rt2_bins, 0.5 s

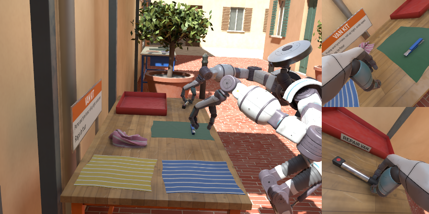R 687 -526 876, 0 -1 -100, 96 -26 0, 21, tips 21 34 153, 29 75 155, 5 75 154. L 674 353 964, 0 1 -100, -97 24 0, 40, tips 21 -28 153, 30 -88 154, 6 -88 154. Base. Camera 881 1901 1459, 0 -97 -26, -100 -2 4

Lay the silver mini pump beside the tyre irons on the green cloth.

0 128 128 146 128 128 128 242 128 128 128 128 128 128 128 128 128 128 128 128 128 128 128 170 128 128 128 128 128 128 128 128 128 128 128 128
